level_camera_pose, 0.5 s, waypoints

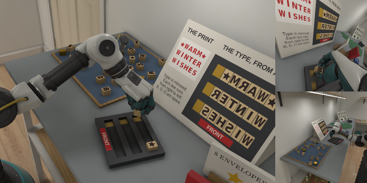R 37 566 668, 3 100 7, 93 0 -36, 17, tips 15 30 124, 24 61 126, 6 63 125, -10 43 56, -22 42 51. Base. Camera 635, 4 60 80, 100 -6 0
R509642417503600507593500464017t500500500i500500500m500500500r500500500l500500500 B500500500

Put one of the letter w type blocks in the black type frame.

R514643402511599506544501410002t503515496i499492497m499493497
